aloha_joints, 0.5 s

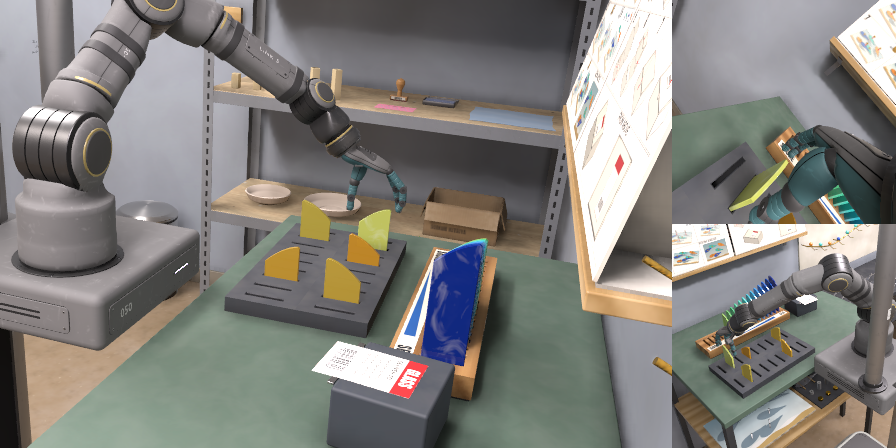R joints -91 40 -43 96 -16 25 65, 413 397 105, 10 0 -99, 98 16 10, 75, tips 13 -4 105, 18 82 106, 4 83 105. Torso joints 582. Base. Camera 652 -805 498, -23 91 -34, 96 27 8
[-1.584, 0.699, -0.754, 1.678, -0.283, 0.439, 1.138, 0.92, 0.013, -0.004, 0.105, 0.018, 0.082, 0.106, 0.004, 0.083, 0.105, 0.582, 0.000, 0.000, 0.000]

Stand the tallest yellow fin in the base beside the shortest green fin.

[-1.579, 0.780, -0.748, 1.688, -0.270, 0.371, 1.181, 0.82, 0.013, 0.000, 0.105, 0.018, 0.078, 0.106, 0.004, 0.078, 0.105, 0.582, 0.000, 0.000, 0.000]
